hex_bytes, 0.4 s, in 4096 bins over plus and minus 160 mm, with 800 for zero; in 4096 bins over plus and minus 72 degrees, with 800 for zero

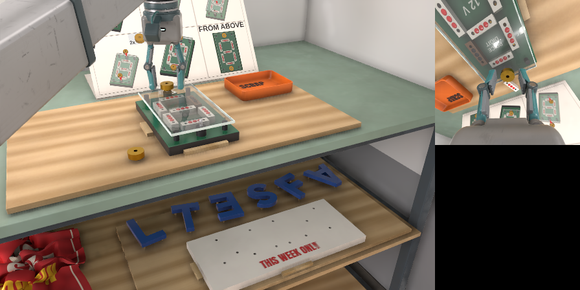R -107 279 775, 0 100 0, -100 0 1, 44. Base. Camera 347, -1 48 88, 100 1 0

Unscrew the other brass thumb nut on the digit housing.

800800800800800800C96800800800
